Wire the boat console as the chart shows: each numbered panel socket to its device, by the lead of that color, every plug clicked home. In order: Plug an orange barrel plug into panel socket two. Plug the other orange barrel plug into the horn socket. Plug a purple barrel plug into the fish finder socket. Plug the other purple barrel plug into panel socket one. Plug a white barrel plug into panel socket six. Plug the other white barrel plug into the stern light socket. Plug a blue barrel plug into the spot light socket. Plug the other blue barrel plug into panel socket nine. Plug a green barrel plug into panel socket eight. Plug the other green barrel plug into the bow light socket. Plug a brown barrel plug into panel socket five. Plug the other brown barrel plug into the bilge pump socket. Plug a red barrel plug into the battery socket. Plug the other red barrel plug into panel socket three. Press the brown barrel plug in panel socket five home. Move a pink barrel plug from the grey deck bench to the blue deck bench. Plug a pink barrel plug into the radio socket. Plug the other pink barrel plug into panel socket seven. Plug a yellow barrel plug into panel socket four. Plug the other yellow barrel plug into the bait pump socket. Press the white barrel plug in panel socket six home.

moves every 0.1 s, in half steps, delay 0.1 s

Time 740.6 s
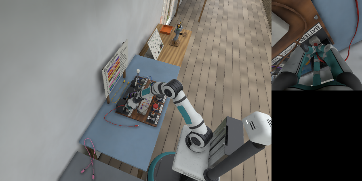C548 R499827486462591515415459534000t500492643i508496645m504507644r495507645l491497645e567693430

hold
R485524507
R485514507
R485504507
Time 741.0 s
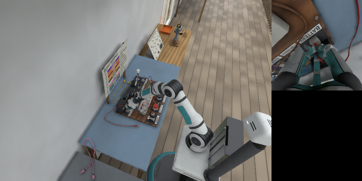C548 R499828486462591515415459534000t500492643i508497645m504507644r495507645l491497645e567693430

R485502507
hold
hold
R487498506
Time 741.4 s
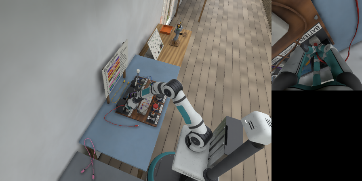C548 R499827486462591514415460534000t500492644i508496645m504506644r495507645l491497645e567693429

R487494506
hold
R487494506
hold
hold
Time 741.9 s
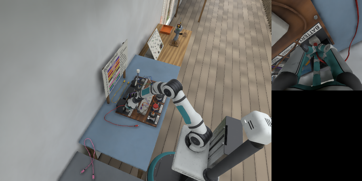C548 R498827486463592514415460534000t500492644i508496645m504506644r495506645l491497645e567693429

hold
R489492506
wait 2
R489482506
R489476506
R496476503
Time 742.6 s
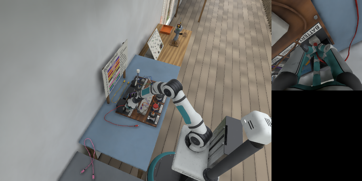C548 R498826487462592514415460534000t500492644i508496645m504506644r496506644l491497645e568691428

R513490494
R523492492
R523492492
hold
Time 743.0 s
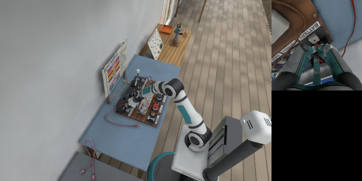C548 R499823486461591515416458534000t500492644i508496645m504506644r496506644l491497645e569689428

R506498497
hold
hold
R500506500
R498514500
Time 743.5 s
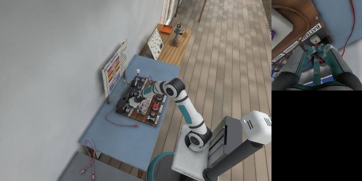C548 R501823486461591515416458534000t500492644i508496645m504506644r496506644l491497645e570688427

R498514500
R498510502
R498506502
R498506502
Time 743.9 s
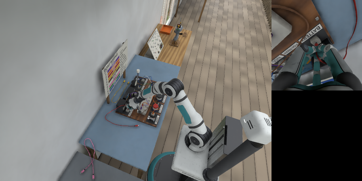C548 R500826486461591515416458534000t500492644i508496645m504506644r496506644l491497645e569690429

R498506500
R498506500
R492506501
R487504504
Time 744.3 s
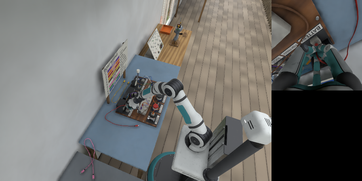C548 R500827486460591515416458534000t500492644i508496645m504506644r496506644l491497645e568692429

R481506508
R479508508
R483520507
R485530507
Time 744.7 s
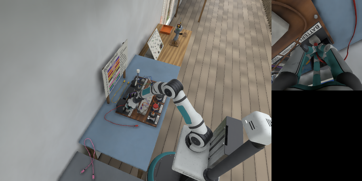C548 R499827487461591515415459534000t500492644i508496645m504506644r496506644l491497645e568692429

R485534507
R485538505
hold
R485534505
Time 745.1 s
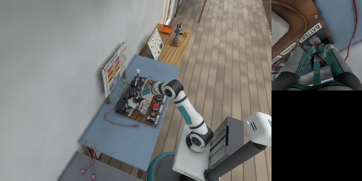C548 R499827487461591515416458534000t500492643i509497645m504507644r496507644l491497645e567693430

R485522505
R485510505
R485508505
R487508504
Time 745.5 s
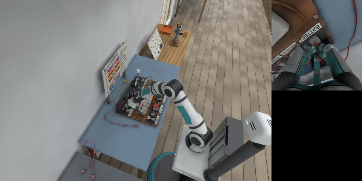C548 R499827487462591515415459534000t500492643i509496645m504506644r496506644l491497645e567693429

hold
hold
R487500504
R487494504
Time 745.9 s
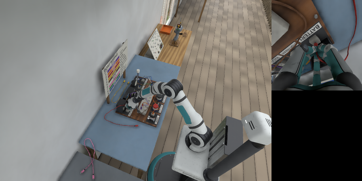C548 R499827487462591515415459534000t500492644i509497645m504506644r496506644l491497645e567692429

hold
hold
hold
hold
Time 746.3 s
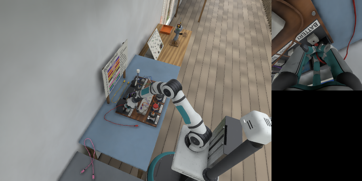C548 R496826487461591515416458534000t500492644i508497645m504506644r496506644l491497645e567693429

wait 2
R502498500
hold
R504498499
hold
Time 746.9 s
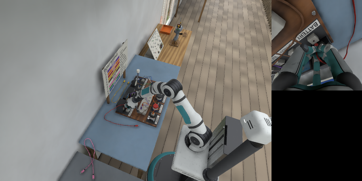C548 R497826487461591515416458534000t500492644i508497645m504506644r496506644l491497645e567692429

R502498500
hold
R502494500
R502486500
R506484497
